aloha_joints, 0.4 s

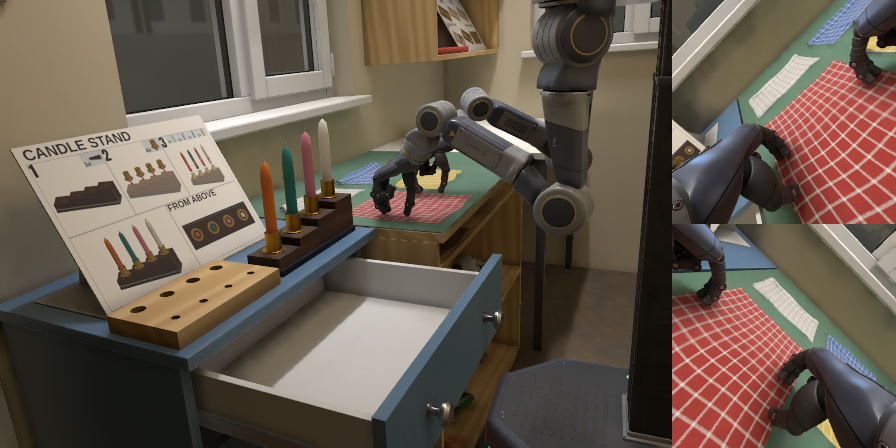R joints 34 9 -67 115 -9 -85 28, 420 -63 781, 1 0 -100, 100 10 1, 40, tips 15 19 124, 24 74 125, 6 74 125, -10 40 67, -21 39 60. L joints 34 4 -43 116 5 -81 -2, 439 141 782, 1 0 -100, -98 21 -1, 40, tips 15 -20 124, 24 -74 125, 6 -75 125, -10 -40 67, -21 -39 59. Torso joints 505. Base. Camera 16 1287 1121, 43 -85 -29, -90 -43 -8
[0.595, 0.077, -0.746, 2.021, 0.080, -1.419, -0.035, 0.41, 0.015, -0.020, 0.124, 0.024, -0.074, 0.125, 0.006, -0.075, 0.125, -0.010, -0.040, 0.067, -0.021, -0.039, 0.059, 0.587, 0.164, -1.165, 2.004, -0.160, -1.485, 0.488, 0.41, 0.015, 0.019, 0.124, 0.024, 0.074, 0.125, 0.006, 0.074, 0.125, -0.010, 0.040, 0.067, -0.021, 0.039, 0.060, 0.505, 0.000, 0.000, 0.000]

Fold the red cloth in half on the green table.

[0.597, 0.074, -0.741, 2.001, 0.082, -1.405, -0.034, 0.42, 0.015, -0.019, 0.124, 0.024, -0.074, 0.125, 0.006, -0.075, 0.125, -0.010, -0.040, 0.066, -0.021, -0.039, 0.059, 0.592, 0.144, -1.168, 1.984, -0.174, -1.455, 0.484, 0.41, 0.015, 0.019, 0.124, 0.023, 0.074, 0.125, 0.006, 0.073, 0.125, -0.010, 0.041, 0.066, -0.021, 0.039, 0.060, 0.505, 0.000, 0.000, 0.000]
